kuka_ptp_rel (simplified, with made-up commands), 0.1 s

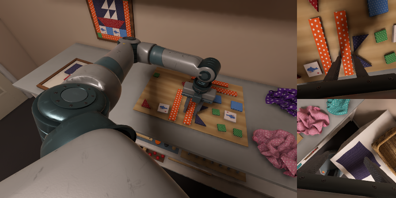R joints 105 68 -80 123 -72 106 -102, 452 -366 274, 0 0 -100, -32 -95 0, 128. L joints 70 48 -79 122 76 -94 100, 502 230 27, 0 0 -100, 48 -88 0, 40. Torso joints 660. Base. Head 52 50. Camera 102 60 581, 39 51 -77, 79 -61 0

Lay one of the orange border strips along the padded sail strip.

L: PTP_REL {A1 -0.08, A2 -0.01, A3 -0.06, A4 -0.13, A5 -0.04, A6 0.03, A7 -0.10}
L: GRIP(29.4)
